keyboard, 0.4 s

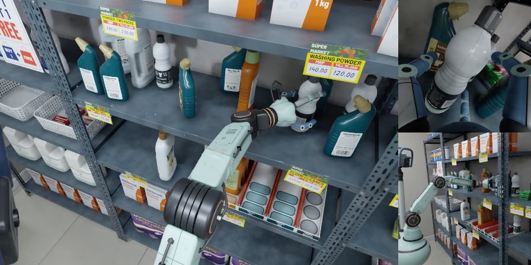R 357 572 739, 90 0 44, 44 0 -90, 111, tips 0 -64 147, 55 32 146, -55 32 147. Base. Camera 1071, 0 69 72, 100 0 0

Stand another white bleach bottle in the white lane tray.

> d1 x3 thumb 0 6 0 index -5 -2 0 middle 4 -3 0
